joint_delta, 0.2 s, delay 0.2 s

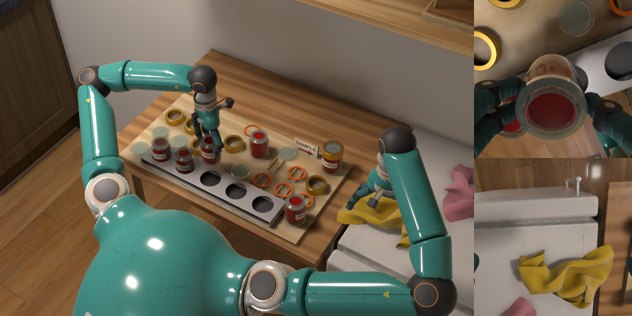R joints 152 103 -86 113 122 -113 -43, 375 -344 235, 0 1 -100, 0 100 1, 126, tips 0 -75 146, 12 74 147, -12 74 147. L joints 131 77 -73 118 -65 96 -44, 424 177 143, 1 0 -100, -43 -90 0, 49, tips 0 33 144, 12 -34 146, -12 -33 146. Torso joints 362. Base. Camera -513 -597 1383, 55 40 -73, 56 -83 -4

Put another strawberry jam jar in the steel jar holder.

R500500500501500501500500i500500500m500500500 L482497495585491453573485t500467488i500528492m500526493 B500500500
